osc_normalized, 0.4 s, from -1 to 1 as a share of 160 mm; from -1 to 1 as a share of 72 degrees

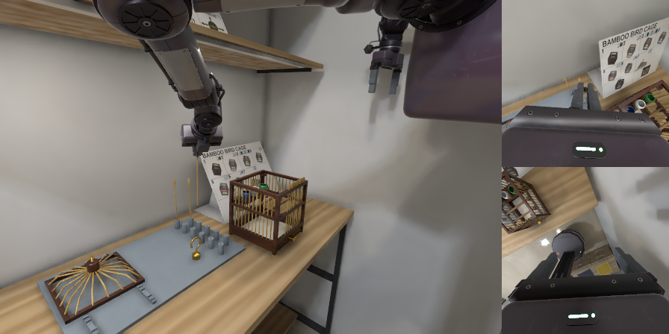R 439 -312 528, 0 0 -100, 0 -100 0, 110. L 637 295 315, 75 -11 -65, -16 -99 -1, 7. Base. Camera -112 544 487, 83 -50 -27, -51 -86 4

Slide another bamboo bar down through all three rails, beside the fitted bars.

[0.000, 0.000, 0.000, 0.000, 0.000, 0.000, -1.00, -0.367, -0.355, 0.269, -0.001, 0.007, -0.178, 0.92, 0.000, 0.000, 0.000]
